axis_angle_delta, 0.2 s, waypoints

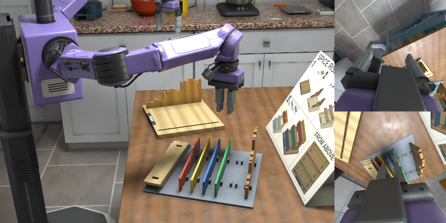R 490 -510 162, 1 0 -100, 60 -80 0, 24. L 584 193 242, 0 0 -100, 50 -87 0, 94. Base. Camera -86 -1545 689, 32 85 -41, 93 -36 -2

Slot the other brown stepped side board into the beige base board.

right position: 0.2 -6.5 -0.4; rotation: -0.05 0.04 1.00 8.5
left position: 0.0 0.0 0.0
base: 0.0 0.0 0.0
